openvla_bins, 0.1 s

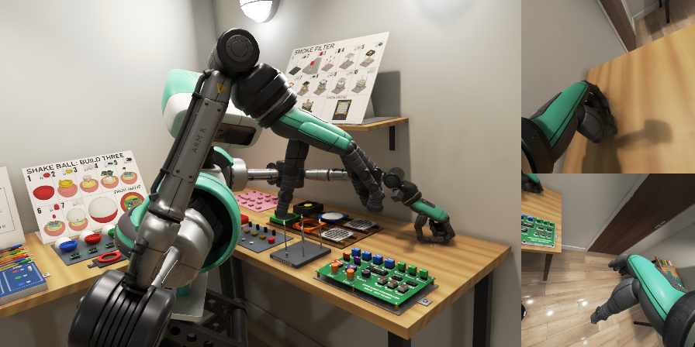R 86 41 522, 9 98 20, 99 -10 5, 96, tips 15 -12 123, 21 106 124, 4 106 125, -13 107 122, -28 104 102. L 503 204 1135, 11 97 20, -89 1 45, 7, tips 17 -31 107, 18 -62 108, 6 -43 74, -10 -40 66, -21 -39 60. Base. Camera 486, -9 -97 -21

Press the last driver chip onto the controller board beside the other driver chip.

128 128 128 128 128 128 255 128 128 128 128 128 128 128 128 128 128 128 128 128 128 128 128 128 128 128 128 128 16 128 129 127 128 125 128 128 128 128 128 128 128 128 128 128 128 128 128
